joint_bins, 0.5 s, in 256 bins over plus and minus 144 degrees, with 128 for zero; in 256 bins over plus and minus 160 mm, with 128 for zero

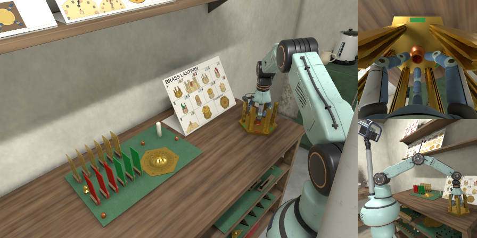R joints 45 60 63 4 54 10, 446 -462 865, -1 0 -100, 54 -84 -1, 37, tips 0 -27 146, 23 13 146, -23 14 146. Torso joints 312. Base. Camera -53 526 1587, 61 -55 -57, -69 -72 -5

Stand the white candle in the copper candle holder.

128 121 128 128 135 128 55 128 130 128 126 127 128 130 127 128 128 128 128 128
